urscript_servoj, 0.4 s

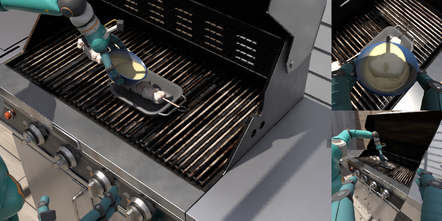R joints 46 49 26 140 112 -70 72, 345 -122 240, 21 97 -15, 96 -17 22, 126, tips 0 -75 146, 12 74 147, -12 74 147. L joints 111 126 -77 125 -79 70 -66, 416 437 124, 44 -1 -90, -5 -100 -2, 104, tips 0 61 146, 12 -64 147, -12 -57 147. Torso joints 418. Camera 500 -792 1078, 2 73 -68, 100 -6 -4
servoj([0.7948, 0.8625, 0.4556, 2.4360, 1.9560, -1.2257, 1.2576]) # right
rq_move(0) # right
set_thumb([0.000, -0.075, 0.146]) # right
set_index([0.012, 0.074, 0.147]) # right
set_middle([-0.012, 0.074, 0.147]) # right
servoj([1.9418, 2.2006, -1.3370, 2.1854, -1.3733, 1.2293, -1.1549]) # left
rq_move(44) # left
set_thumb([0.000, 0.061, 0.146]) # left
set_index([0.012, -0.064, 0.147]) # left
set_middle([-0.012, -0.057, 0.147]) # left
set_torso([0.418])

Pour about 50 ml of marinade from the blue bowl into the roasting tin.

servoj([0.7937, 0.8618, 0.4563, 2.4359, 1.9567, -1.2262, 1.2566]) # right
servoj([1.9401, 2.1252, -1.2945, 2.1051, -1.3291, 1.3516, -1.1631]) # left
rq_move(74) # left
set_thumb([0.000, 0.024, 0.144]) # left
set_index([0.012, -0.033, 0.149]) # left
set_middle([-0.012, -0.025, 0.146]) # left
